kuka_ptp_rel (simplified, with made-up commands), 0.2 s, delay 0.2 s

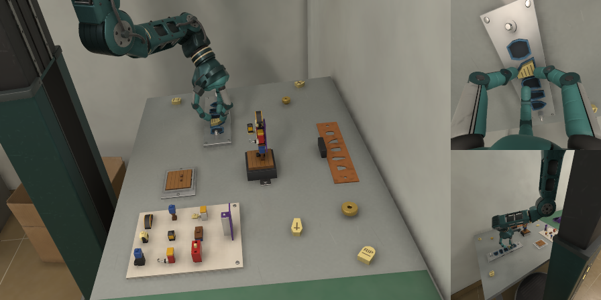R joints -54 -6 85 -39 -91 -71, 272 144 38, 1 -1 -100, -63 77 -2, 32, tips 0 -24 152, 20 12 152, -23 13 153. Torso joints 812. Base. Camera 287 -851 622, -1 81 -58, 99 -8 -12

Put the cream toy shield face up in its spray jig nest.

PTP_REL {A1 2.11, A2 7.71, A3 -6.05, A4 -0.02, A5 1.72, A6 -4.73}
GRIP(32.8)
